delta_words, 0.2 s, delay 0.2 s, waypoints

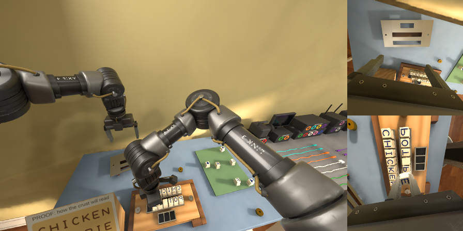R -77 561 223, 5 100 4, 36 2 -93, 21. L -240 396 421, 0 100 0, 98 0 19, 110. Base. Camera 659, 0 54 84, 100 0 0

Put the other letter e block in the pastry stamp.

R left 31 down 11 near 10 cw 9 close 21 L right 0 tipaway 0 B500500500
